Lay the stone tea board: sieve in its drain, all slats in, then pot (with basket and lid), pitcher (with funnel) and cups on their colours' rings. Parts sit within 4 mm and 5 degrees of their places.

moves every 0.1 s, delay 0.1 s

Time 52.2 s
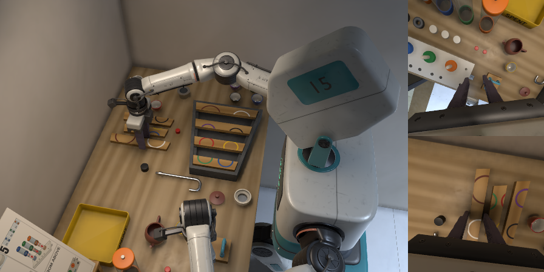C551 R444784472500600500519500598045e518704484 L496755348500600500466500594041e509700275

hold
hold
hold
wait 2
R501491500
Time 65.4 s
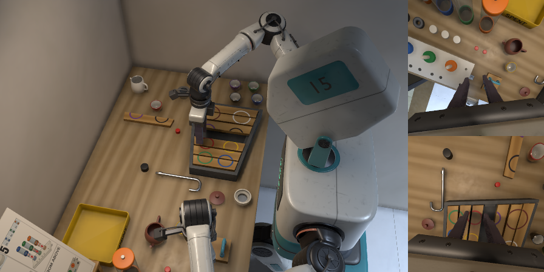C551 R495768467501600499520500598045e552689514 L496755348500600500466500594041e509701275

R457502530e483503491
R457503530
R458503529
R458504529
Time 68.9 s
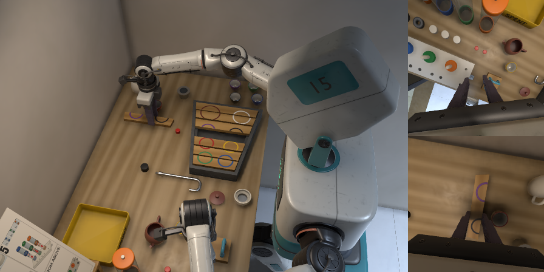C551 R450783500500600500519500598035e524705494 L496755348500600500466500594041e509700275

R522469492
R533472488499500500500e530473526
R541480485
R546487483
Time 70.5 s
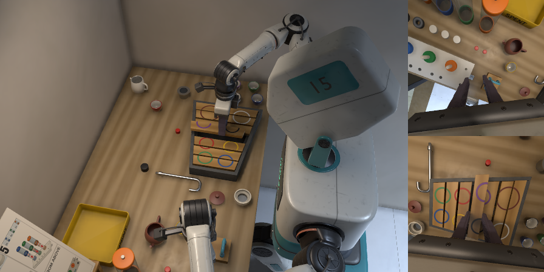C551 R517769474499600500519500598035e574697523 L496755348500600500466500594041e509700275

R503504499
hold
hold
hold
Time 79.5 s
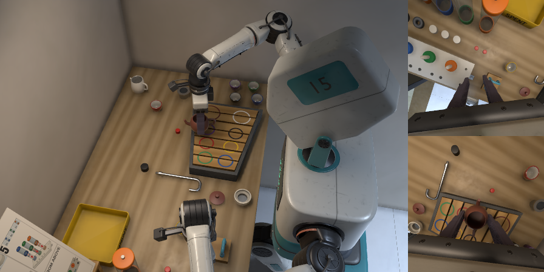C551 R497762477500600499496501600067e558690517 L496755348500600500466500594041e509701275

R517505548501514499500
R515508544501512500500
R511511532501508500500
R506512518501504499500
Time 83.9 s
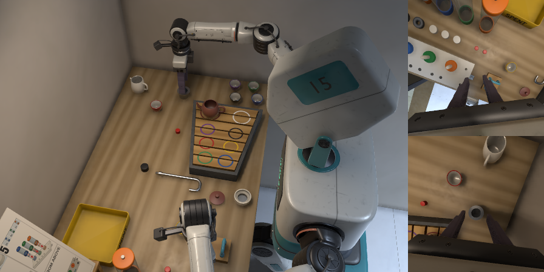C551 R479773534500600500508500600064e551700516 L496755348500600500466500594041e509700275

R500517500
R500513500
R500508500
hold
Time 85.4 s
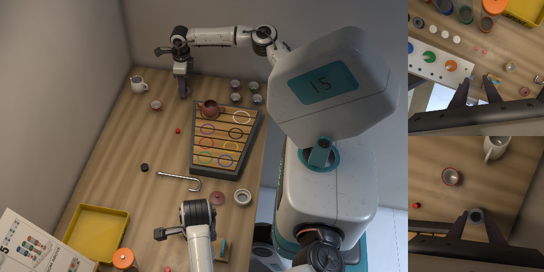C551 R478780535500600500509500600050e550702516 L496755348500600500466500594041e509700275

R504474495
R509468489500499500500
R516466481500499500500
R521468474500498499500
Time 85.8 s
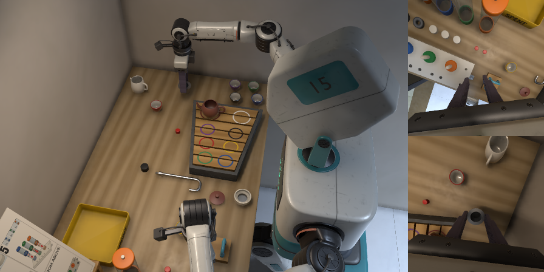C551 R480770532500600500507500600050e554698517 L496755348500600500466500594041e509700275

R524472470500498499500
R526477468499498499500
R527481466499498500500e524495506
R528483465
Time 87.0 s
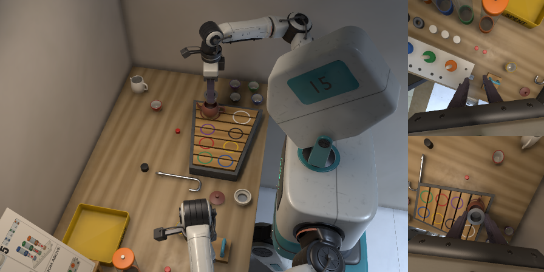C551 R506752501501600500502500600050e576696523 L496755348500600500466500594041e509700275

R500500500
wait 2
R499509500500500504500
R498519499500500507500
R500520500
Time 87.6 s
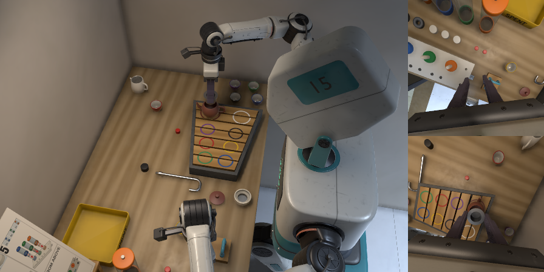C551 R505754500498600500502500600050e577697524 L496755348500600500466500594041e509700275

R500517500
R500513500
R500508500
R500504500
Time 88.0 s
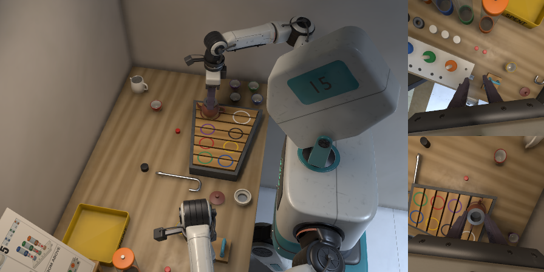C551 R505761500494600500502500600050e580700524 L496755348500600500466500594041e509700275

R500502500500500501511
hold
R500500500500500500500
hold
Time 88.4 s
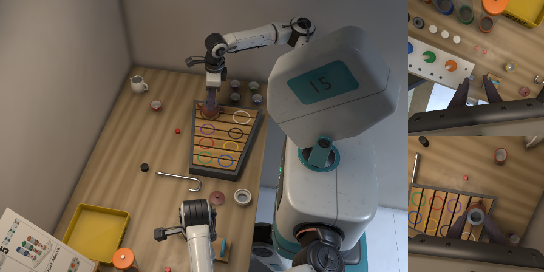C551 R505763500494600500502500600050e580701525 L496755348500600500466500594041e509700275

hold
hold
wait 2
R500492500
R500486496500500500472
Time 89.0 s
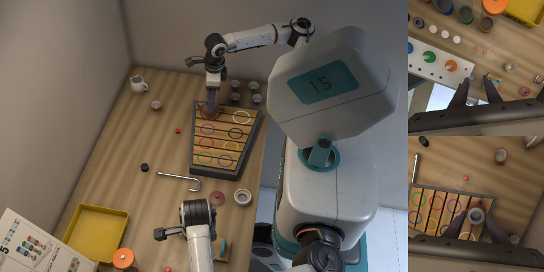C551 R505763500494600500502500600061e580701525 L496755348500600500466500594041e509700275

R501486482
R502490467e489487496
R503496457500501499500e484483494
R503501452
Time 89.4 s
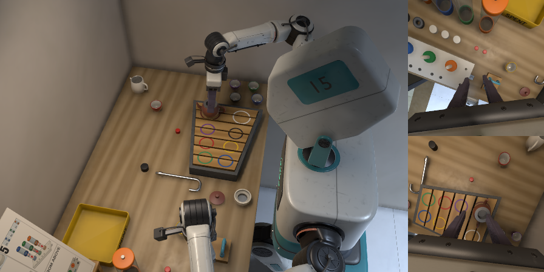C551 R505757493494600500502500600061e578697524 L496755348500600500466500594041e509700275

R504504451499501499500
R504506451499501498500
R503507451499501499500
R503508450499501499500e468483483
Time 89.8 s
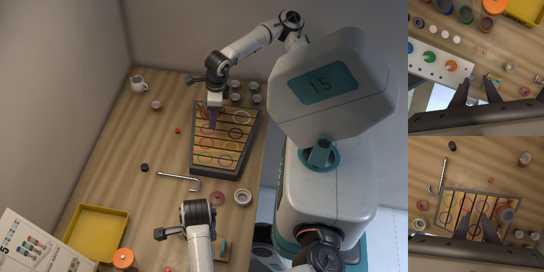C551 R507758471496600501503499600033e567690520 L496755348500600500466500594041e509700275

R503508451499501499500e466481478
R503508451499501499500
R504509451499501499500
R503510451499502499500
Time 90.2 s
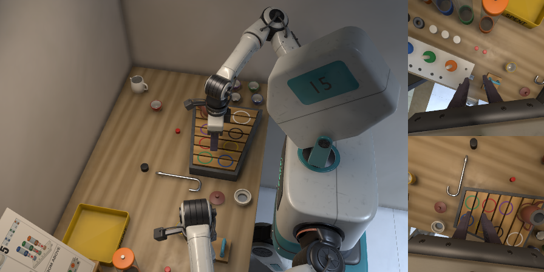C551 R508762449498600501505499600033e551683510 L496755348500600500466500594041e509700275

R503511452
R503512453499501499500
R503515455e469496462
R502517458e473498463
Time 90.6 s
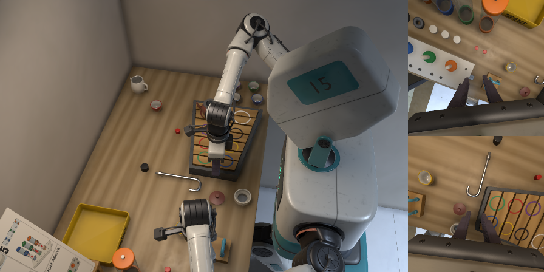C551 R510767428499600501507499600033e535679495 L496755348500600500466500594041e509700275

R501517471
R501514484499500500500
R500509493
hold
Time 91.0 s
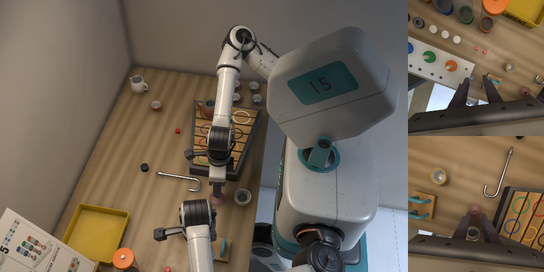C551 R510774414500600501508499600033e525680483 L496755348500600500466500594041e509700275

R500501500
hold
hold
hold
R501509501
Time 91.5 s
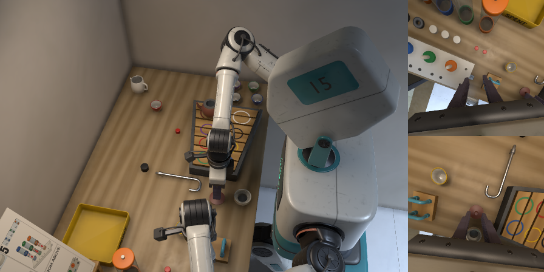C551 R510775414500600500508500600033e525680482 L496755348500600500466500594041e509700275

R501517501500501500500
R501517500
R500512500
R500507500
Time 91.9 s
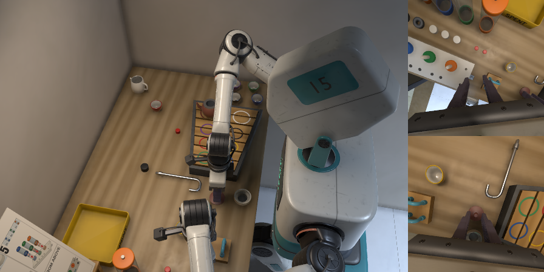C551 R511781414500600500509500600033e523683482 L496755348500600500466500594041e509700275

R500503500
hold
hold
R500500500500500500476
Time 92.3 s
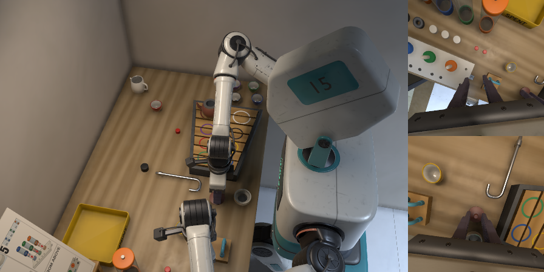C551 R511783414500600500509500600033e522684481 L496755348500600500466500594041e509700275

hold
hold
hold
hold
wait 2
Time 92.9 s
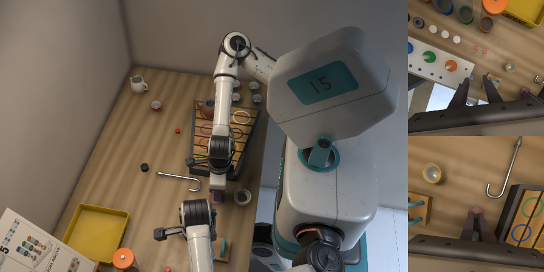C551 R511783414500600500509500600013e522684481 L496755348500600500466500594041e509700275

hold
R500492501
R499483504
R499475515500499500500
R499471528
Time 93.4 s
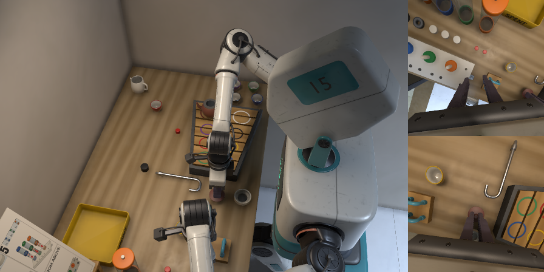C551 R511778415500600500508500600013e524682483 L496755348500600500466500594041e509700275

R498472538
R497476543500499500500
R497479546e535499533
R496481547501499499500
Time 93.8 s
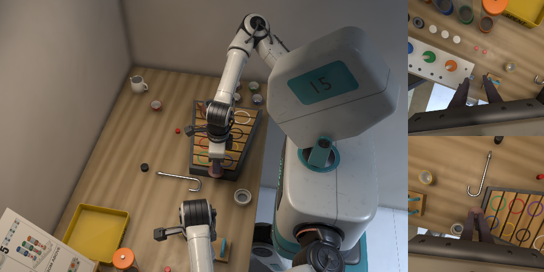C551 R510766433499600499507501600013e537680498 L496755348500600500466500594041e509700275

R496482548501499499500
R496483548501499500500
R497484549501499500500
R497485549501499500500
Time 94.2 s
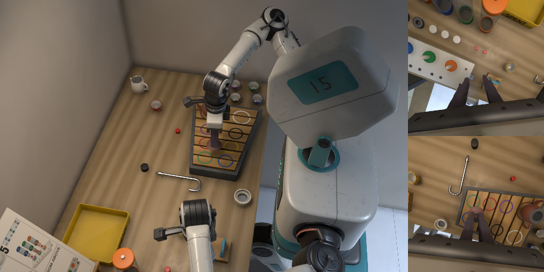C551 R508758454500600499505501600013e553683512 L496755348500600500466500594041e509700275

R497486549501498500500e529510515
R496486549e526508511
R496487550
R495489550501499500500
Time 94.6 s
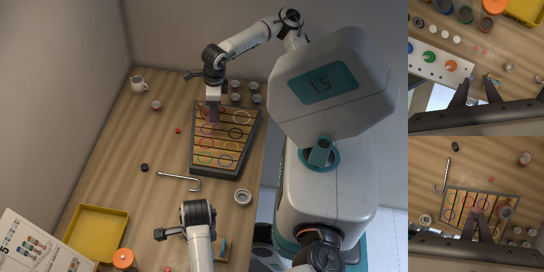C551 R507751476500600499503501600013e567688519 L496755348500600500466500594041e509700275

R495492549
R496495546
R498502534
R498507521
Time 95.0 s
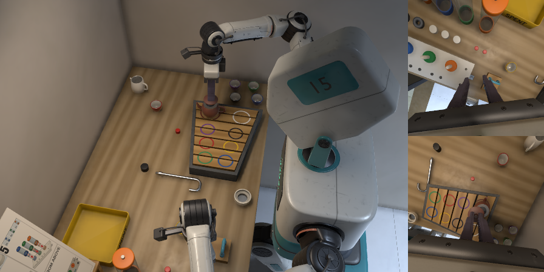C551 R506749496500600499502501600013e575694522 L496755348500600500466500594041e509700275

R499506510
R499503503
hold
R500500500
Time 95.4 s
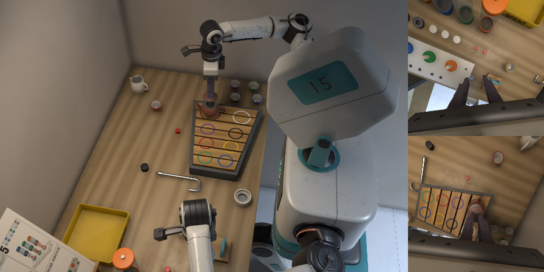C551 R505751500500600500502500600013e576696523 L496755348500600500466500594041e509700275

hold
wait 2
R500508500
R501516500
R501516500500499500500
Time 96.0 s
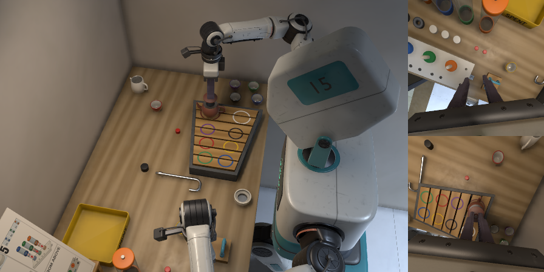C551 R505753500500600500502500600013e576696523 L496755348500600500466500594041e509700275

R500512500
R499509500500500500500e501498500
R500507500
R500504499
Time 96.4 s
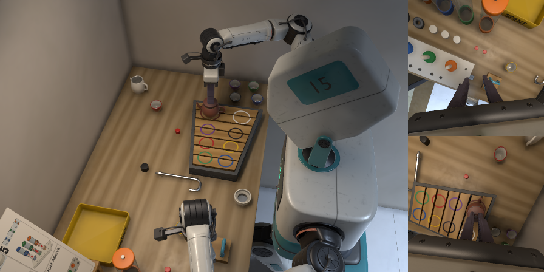C551 R505758501500600500502500600013e577697524 L496755348500600500466500594041e509700275

R500502500500500500511
hold
R500500500
hold
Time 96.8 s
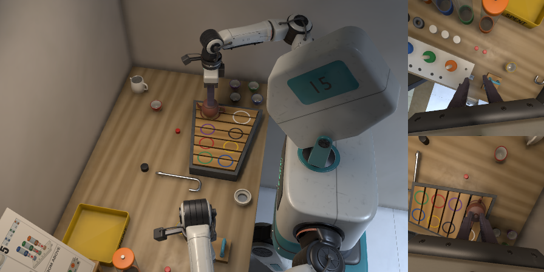C551 R505759500500600500502500600024e577697524 L496755348500600500466500594041e509700275

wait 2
R500491500
R497483502500501500540
R482484510500502503540
R465488519501504506540
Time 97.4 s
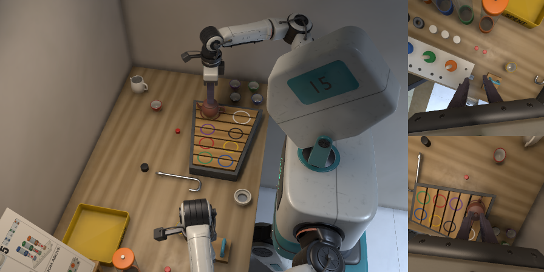C551 R505755501500600500502500600024e576696523 L496755348500600500466500594041e509700275

R456495524501506508540
R452500526501507511540
R450503527501508513528e484496495
R450505528502509513500
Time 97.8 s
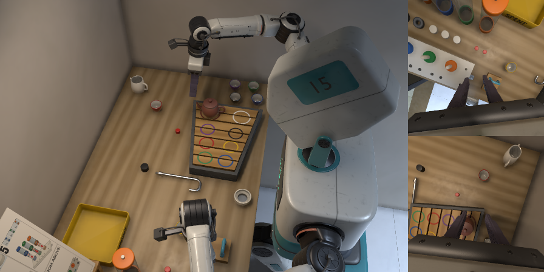C551 R487753511488599501510500599064e569694521 L496755348500600500466500594041e509700275

R449505528503510514500
R449506528504510515500
R450507529504510515500
R451507529504510514500
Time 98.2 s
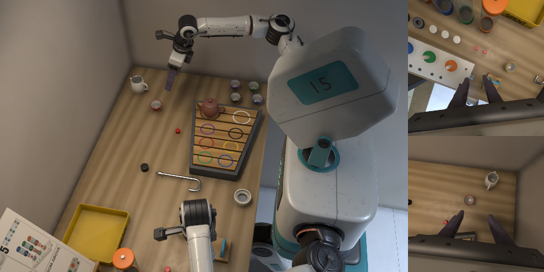C551 R465755523470595508525500597072e561694519 L496755348500600500466500594041e509700275

R451508528505509513500
R451509528505508512500
R453512528505507511500e469509484
R458515525504506510500
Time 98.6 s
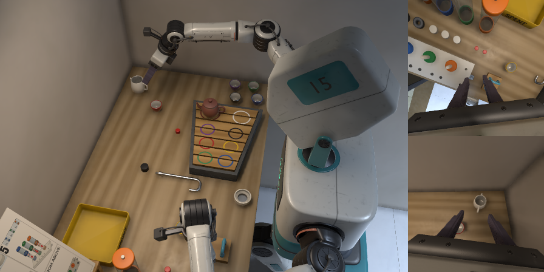C551 R444759536455587518538500593072e549697514 L496755348500600500466500594041e509700275

R470516518503505507500
R482516511502503504500
R491510506
hold
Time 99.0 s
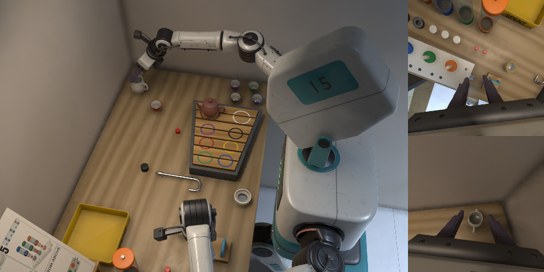C551 R430765544448582525544500590072e538703508 L496755348500600500466500594041e509700275

R499500500
hold
hold
R500508500
R501516500
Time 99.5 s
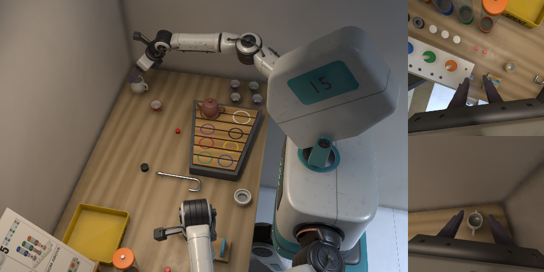C551 R429766544448581526544500590072e537704507 L496755348500600500466500594041e509700275

R501523501501501500500
R500527501
R500526499
R500522500
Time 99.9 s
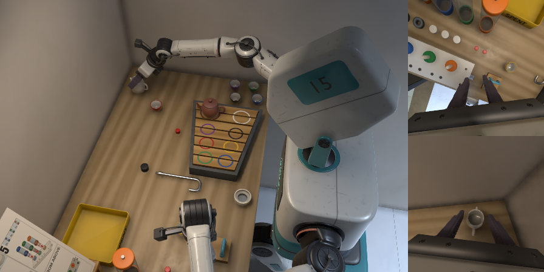C551 R429776544448581527545499589072e536708507 L496755348500600500466500594041e509700275

R500516500
R500511500
R500506500
hold
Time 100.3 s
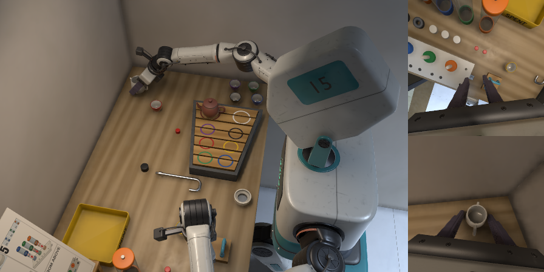C551 R430784544448581527545499589072e535712507 L496755348500600500466500594041e509700275

hold
R500500499500500500477
hold
hold
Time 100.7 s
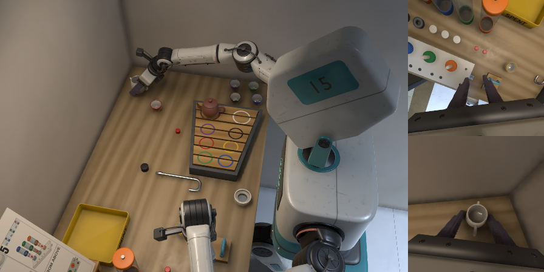C551 R429784544448581527545499589072e535712507 L496755348500600500466500594041e509700275

hold
hold
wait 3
R501492498
R504483494
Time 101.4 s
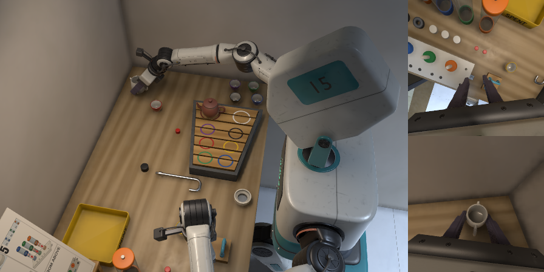C551 R430784544448581527545499589057e535712507 L496755348500600500466500594041e509700275

R511475483
R518472471
R523472464
R526475460
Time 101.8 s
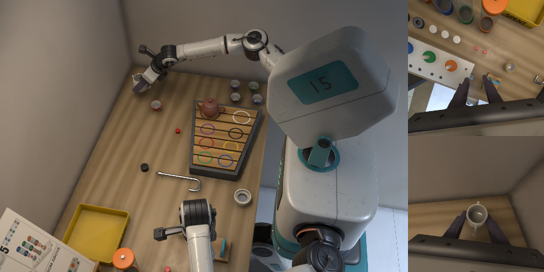C551 R435773535447580527545499589057e543703512 L496755348500600500466500594041e509700275

R527477458e523480509
R526477457e520482506
R526478457e517485504
R527479457e514488503
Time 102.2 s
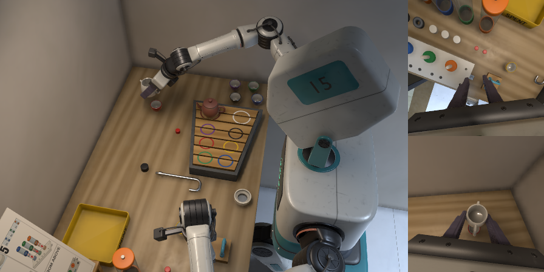C551 R447762516447580527545499589057e553695516 L496755348500600500466500594041e509700275

R527480458e511489502
R525482460e507489500
R520489467e504492499
R514496477e502495499
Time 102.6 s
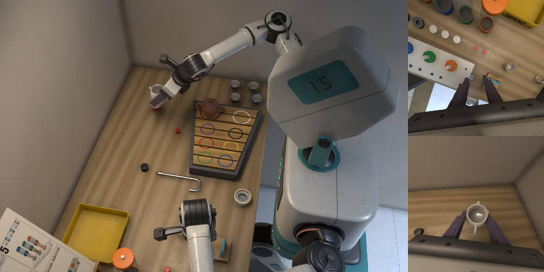C551 R458754498447580527545499589057e558690517 L496755348500600500466500594041e509700275

R506499488
hold
hold
hold
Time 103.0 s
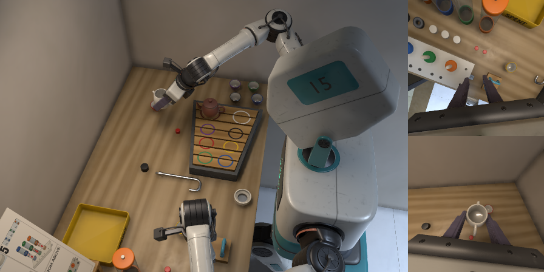C551 R460753494448581527545499589057e558688516 L496755348500600500466500594041e509700275

B500500499
B500500492
B500500479
R501500501 B499500465
L500500501 B498500453
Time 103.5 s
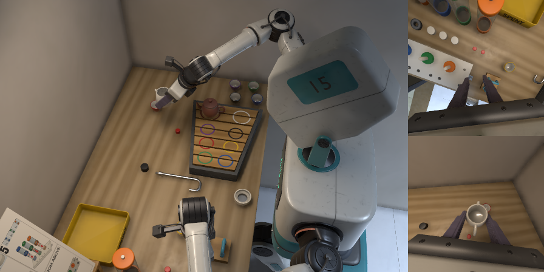C551 R463753497449581529548499588057e562688517 L495755351500600500469500595041e506700278

R502500501 B498500442
L500500501 B499500434
B499500430
B498500429
